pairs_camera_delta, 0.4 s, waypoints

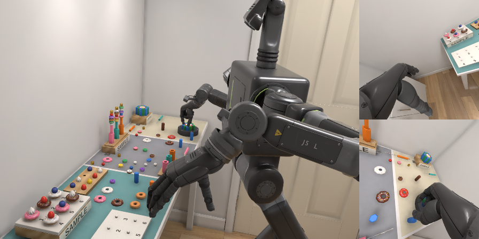R 34 20 1759, -7 94 33, -62 -30 73, 11, tips 15 28 124, 16 66 126, 6 43 74, -10 40 66, -22 39 59. L 5 176 673, -7 94 33, 99 4 10, 96, tips 15 12 123, 21 -106 124, 4 -106 125, -13 -107 122, -28 -104 102. Base. Camera 1503, 7 -94 -33

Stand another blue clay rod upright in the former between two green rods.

R: position x=-17 y=+48 z=-92 rotation rx=+0.0 ry=+8.9 rz=+3.3 thumb thumb_x=+0 thumb_y=+0 thumb_z=+0 index index_x=+0 index_y=-1 index_z=+0 middle middle_x=+0 middle_y=+0 middle_z=-1 ring ring_x=+0 ring_y=+0 ring_z=+0 little little_x=+0 little_y=+0 little_z=+0 | L: position x=+0 y=+1 z=-1 rotation rx=+0.1 ry=+0.0 rz=+0.0 | base forward=+0 left=+0 turn_left=+0.0
